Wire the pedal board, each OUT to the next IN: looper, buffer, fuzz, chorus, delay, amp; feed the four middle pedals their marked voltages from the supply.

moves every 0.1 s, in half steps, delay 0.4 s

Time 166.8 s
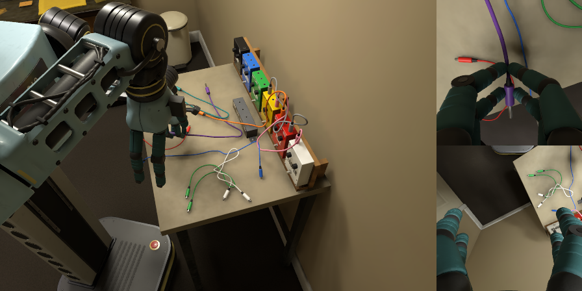C551 R471611339500600500522500597112t519434631i519566631m481566631r481434631e427570278 L459700420504600500488501401000t518506632i519490632m481488631r481512630e388669444

L535500421498462498500e547510437
L522500448500474498500e532504463
L511500473
hold
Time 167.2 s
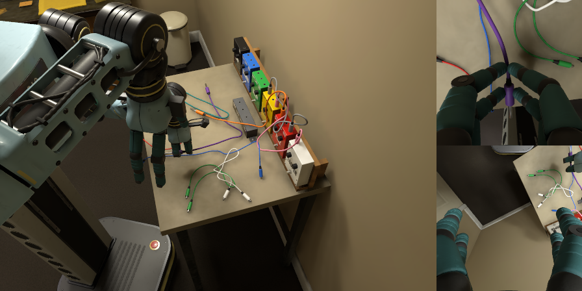C551 R471611339500600500522500597112t519434631i519566631m481566631r481434631e427570278 L465701403503600501516500401000t518506632i519490632m481488631r481512630e398674430

hold
L498498500498500500500
hold
hold
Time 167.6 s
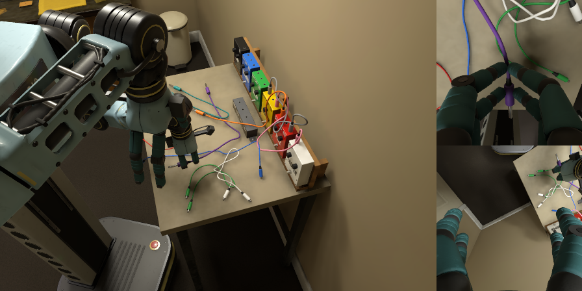C551 R470611338500600500522500597112t519434631i519566631m481566631r481434631e426570278 L469701397504600502527501404000t518506632i519490632m481488631r481512630e402674426

L502476498499506494500e558486595
L504454504501512492500e598464650
L511424525503520488500e620442672
L521404549504526484500e608426651
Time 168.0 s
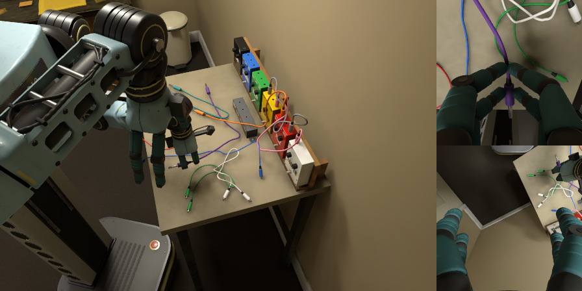C551 R470611338500600500522500597112t519434631i519566631m481566631r481434631e427570278 L469701397504600501527500404000t518506632i519490632m481488631r481512630e402674426

L536396570504528478500e575426623
L551398586505528472500e541430603
L561410599506522466500
L568422608504518462500
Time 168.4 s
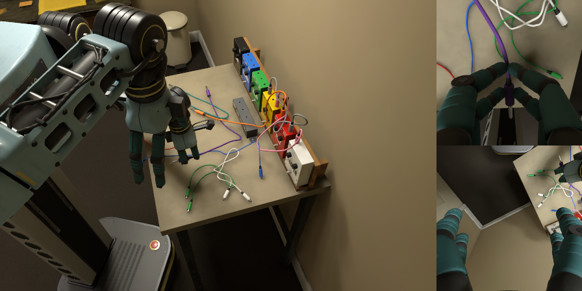C551 R471611339500600500522500597112t519434631i519566631m481566631r481434631e426570278 L471692399511599501519499402000t518505632i519490632m481488631r481512630e417668449

L572436613505512456500
L574446613506506450500
L572456609506502446500
L569464602506500446500
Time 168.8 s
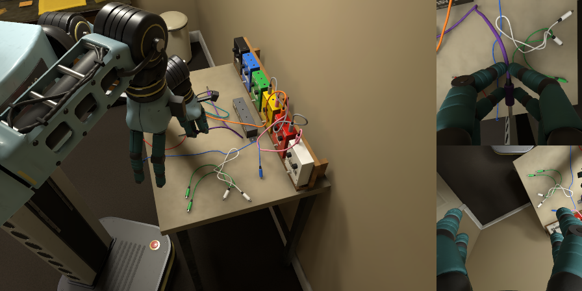C551 R470611339500600500522500597112t519434631i519566631m481566631r481434631e426570278 L481677414527596501506499400000t518505632i519490632m481488631r481512630e420658464

L566472596506498444500
L562478592508498445500e417500501
L557484585508496445500e420506491
L553488580508496445500e427510484
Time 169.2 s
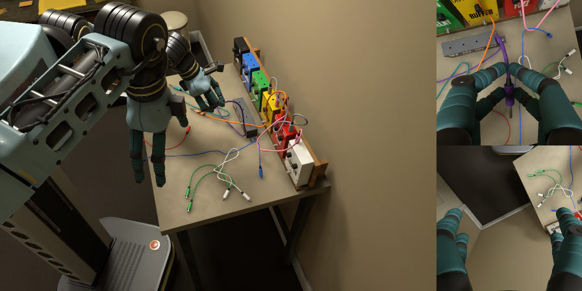C551 R471611339500600500522500597112t519434631i519566631m481566631r481434631e426570278 L493670431552586501503500400000t518505632i519490632m481488631r481512630e409653473

L552492576506498444500
L550496572506498444500
L551500566506498444500
L549504562506498444500
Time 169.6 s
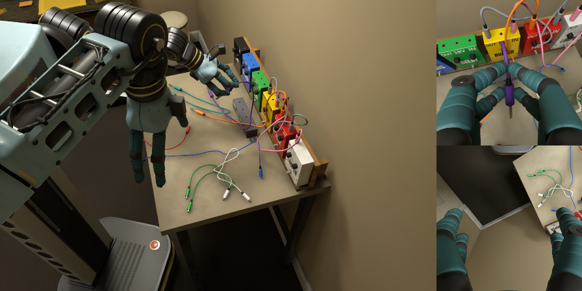C551 R471611339500600500522500597112t519434631i519566631m481566631r481434631e427570278 L504666445574567504504502400000t518505632i519490632m481488631r481512630e397653472

L550508556506500444500
L551510552506500444500
L553514546506500444500
L554518540506500446500
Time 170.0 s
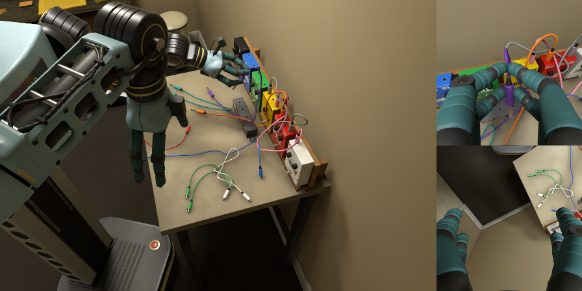C551 R471611339500600500522500597112t519434631i519566631m481566631r481434631e427570278 L513665456590542506505504400000t518505632i519490632m481488631r481512630e390656467

L555524530506500448500
L552524518503500452500m500521489
L538520506502500466500
hold
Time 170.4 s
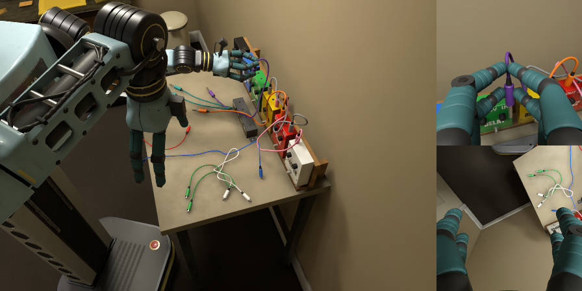C551 R471611339500600500522500597112t519434631i519566631m481566631r481434631e427570278 L522666464599514507506505400000t518505632i519490632m481488631r481512630e391662460

L504504496501500492500
hold
hold
hold
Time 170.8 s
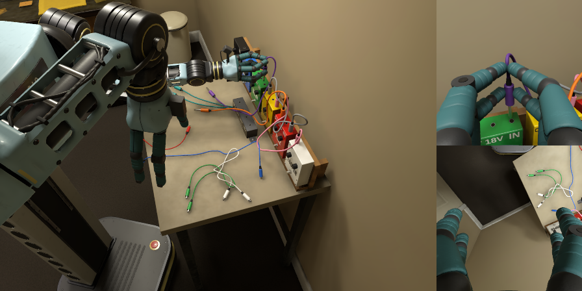C551 R471611339500600500522500597112t519434631i519566631m481566631r481434631e427570278 L529669467600493507507506400000t518505632i519490632m481488631r481512630e398667453

L500508498500500502500t501479488i500530482m500525486r500475487
L500516498t501472482i500539472m500534477r500466478
L498520498t501471480i500540470m500536475r500465476
L498520498
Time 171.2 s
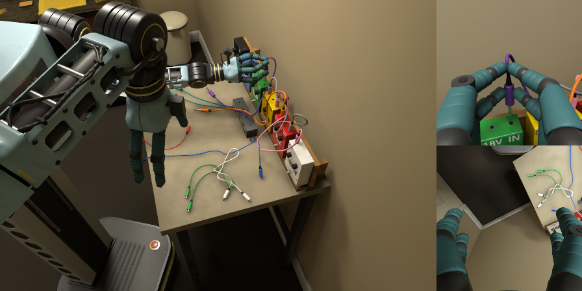C551 R470611339500600500522500597112t519434631i519566631m481566631r481434631e427570278 L529669467599492507507506400000t518505632i519490632m481488631r481512630e399667453

L498522498
L498524498r500465476
L498528498
L500528498
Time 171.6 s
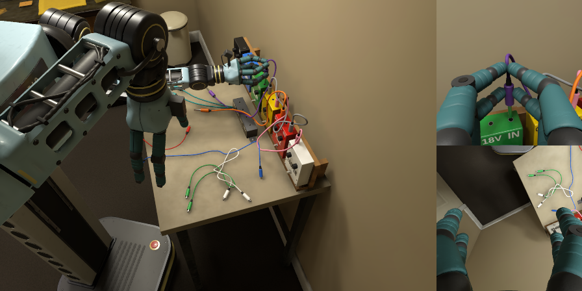C551 R471611339500600500522500597112t519434631i519566631m481566631r481434631e427570278 L529672467599493507507506400000t518505632i519490632m481489630r481511630e399668452

L502532498
L502532498
L504532500
L504528500
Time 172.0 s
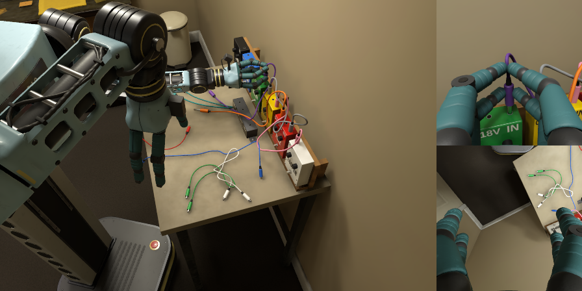C551 R470610339500600500522500597112t519434631i519566631m481566631r481434631e427570278 L529676467599492507507506400000t518505632i519490632m481489630r481511630e400668451

L504524500
L504522500
hold
hold
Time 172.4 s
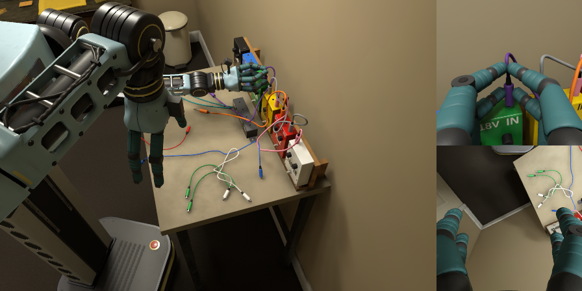C551 R470610338500600500522500597112t519434631i519566631m481566631r481434631e427570278 L529679467599492507507506400000t518505632i519490632m481489630r481511630e401669450

hold
hold
L502510498
L500504498
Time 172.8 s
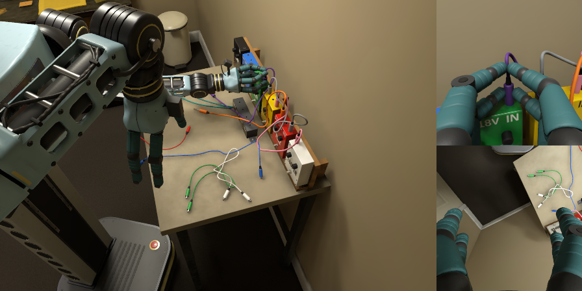C551 R470610338500600500522500597112t519434631i519566631m481566631r481434631e427570278 L529679467599491507507506400000t518505632i519490632m481488630r481511630e402669450

L500500498
L500498498
hold
L500498498
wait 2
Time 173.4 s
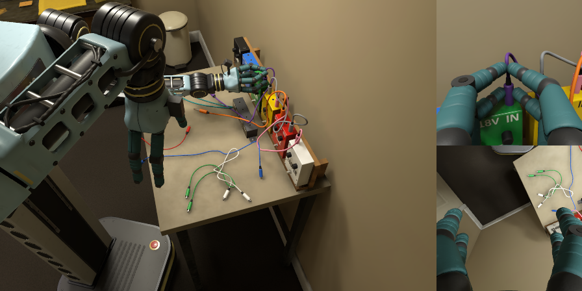C551 R470611339500600500522500597112t519434631i519566631m481566631r481434631e427570278 L529679467599492507507506400000t518505632i519490632m481489630r481511630e401669450

Lt501472481r500466476
Lt501481487i500531480m500527484r500474484
L500500498t501499496i500509494m500509496r500492496
Lt501512499i500493499m500494500r500506501
Lt500514500i500489500m500492501r500508501
Lt500513500i500488500m500492500r500508501
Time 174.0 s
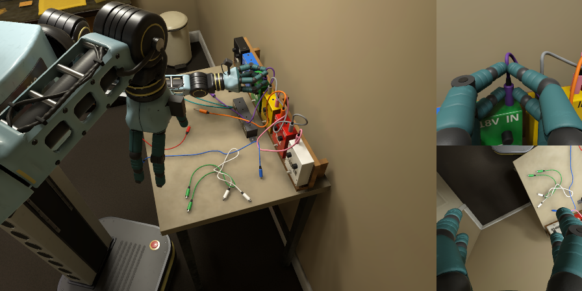C551 R470611339500600500522500597112t519434631i519566631m481566631r481434631e427570278 L529679467599493507507506400000t518505632i519490632m481488630r481511630e400669450

Lt500506500i500493500
Lt500501500i500498500m500499500r500502500
hold
Li500501500r500499500
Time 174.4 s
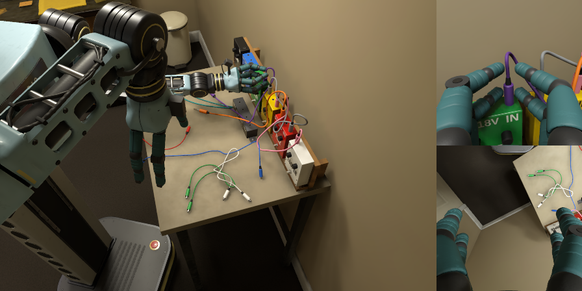C551 R471611339500600500522500597112t519434631i519566631m481566631r481434631e427570278 L530679467600493507507506400020t519519631i519482631m481482631r481518631e401669450

Lt500499500
hold
hold
L474494497500500504500
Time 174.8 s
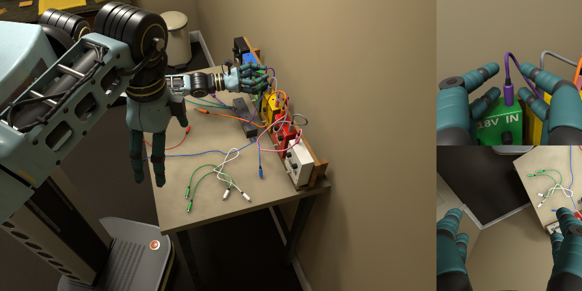C551 R471611339500600500522500597112t519434631i519566631m481566631r481434631e426570278 L530679467600493507507506400023t519519631i519481631m481481631r481519631e401669450

L452490497499498508500
L442488496498492520500
L446486496496486532500t500501500
L456486495496482540500e459498489
L462488496493482544500e472498495
L464492498493482545500e485494506
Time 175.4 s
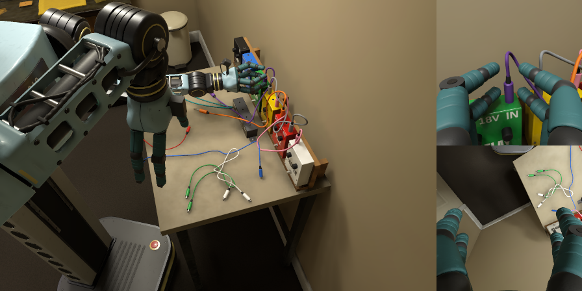C551 R471611339500600500522500597112t519434631i519566631m481566631r481434631e427570278 L526679467600496507508505400022t519519631i519481631m481481631r481519631e395668450

L466492500491484547500
L464494500488486549500
L462496500488488549500
L462498500488492551500
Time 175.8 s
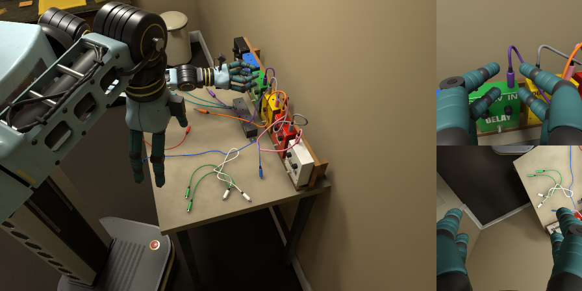C551 R470611339500600500522500597112t519434631i519566631m481566631r481434631e427570278 L519678466597517516515505401023t519520631i519481631m481481631r481519631e389668449

L460500502488498551500
L460502502486502551500
L457506503486506551500
L458508501488510551500
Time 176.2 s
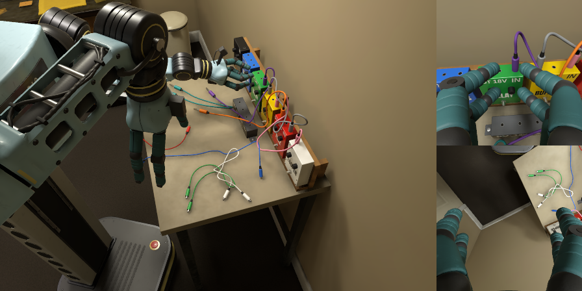C551 R470611339500600500522500597112t519434631i519566631m481566631r481434631e427570278 L513678467588542521522504402023t519520631i519481631m481481631r481519631e390666454

L457510503490514549500e528464555
L455514503491518547500
L455516503493522547500
L454520501493524545500
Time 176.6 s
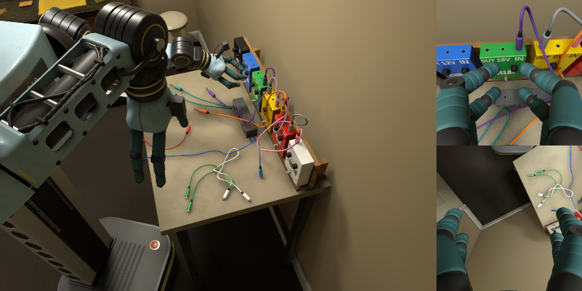C551 R471611339500600500522500597112t519434631i519566631m481566631r481434631e427570278 L507679467573566517520503402023t519520631i519481631m481481631r481519631e393661462

L451524503495526546500
L449530502497528544500
L447538502499530544500
L445546502501532542500
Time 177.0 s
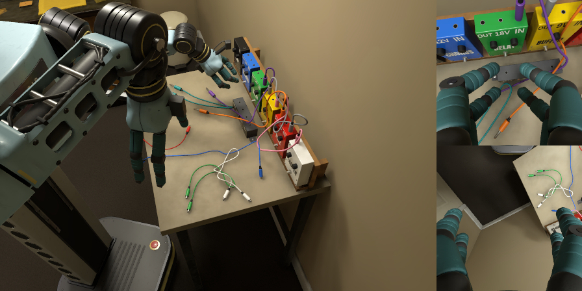C551 R471611339500600500522500597112t519434631i519566631m481566631r481434631e426570278 L500682467555583507510502401023t519520631i519481631m481481631r481519631e396656469

L445556502503534541500
L447570502506536539500
L452582501506534535500
L462582500507532531500
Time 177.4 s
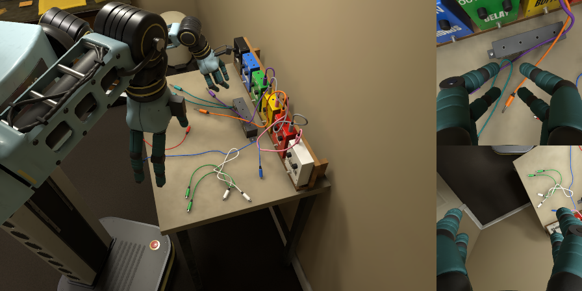C551 R471611339500600500522500597112t519434631i519566631m481566631r481434631e426570278 L492687468534594499494501400023t519520631i519481631m481481631r481519631e399652474

L474576499507526525500e525488509
L486552498
L492528499503510508500
hold
